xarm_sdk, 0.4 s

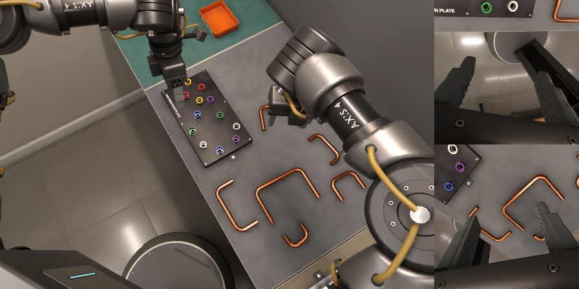R 587 -125 1123, 0 0 -100, 37 -93 0, 63. L 548 149 1099, -29 -17 -94, -62 -72 32, 69. Base. Camera 271 -113 1745, 30 16 -94, 44 -90 -2
right.set_servo_cartesian([587.1, -124.8, 1123.4, 180.0, 0.1, 22.0])
right.set_gripper_position(488)
left.set_servo_cartesian([547.5, 149.5, 1099.0, 161.4, 6.0, -43.0])
left.set_gripper_position(533)
base.move(0.0, 0.0, 0.0)

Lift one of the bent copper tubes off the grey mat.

right.set_servo_cartesian([609.5, -176.9, 1073.3, 180.1, 0.1, 58.6])
right.set_gripper_position(230)
left.set_servo_cartesian([546.5, 112.8, 1089.4, 154.3, 5.3, -49.0])
left.set_gripper_position(230)
base.move(0.1, 0.0, 0.0)
